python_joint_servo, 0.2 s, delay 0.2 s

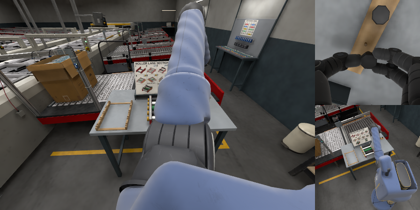R joints -11 118 -101 74 28 41 -26, -4 -1136 55, 0 0 -100, -64 77 0, 17, tips 0 -21 157, 15 18 159, -15 19 159. Torso joints 673. Base. Head -74 37. Camera 73 -97 653, 22 -77 -60, -96 -28 0
arm.servo_j([-0.198, 2.054, -1.758, 1.290, 0.490, 0.719, -0.452])
arm.gripper.move(0.017)
arm.move_thumb(0.000, -0.021, 0.157)
arm.move_index(0.015, 0.018, 0.159)
arm.move_middle(-0.015, 0.019, 0.159)
torso.move(0.673)
base.move(0.000, 0.000, 0.000)
head.move(-1.288, 0.640)

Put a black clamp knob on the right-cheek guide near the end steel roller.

arm.servo_j([-0.411, 2.214, -1.679, 1.615, 0.595, 0.540, -0.865])
arm.gripper.move(0.003)
arm.move_thumb(0.000, -0.006, 0.148)
arm.move_index(0.015, 0.004, 0.152)
arm.move_middle(-0.015, 0.004, 0.152)
base.move(0.000, 0.000, -0.001)
head.move(-1.287, 0.640)
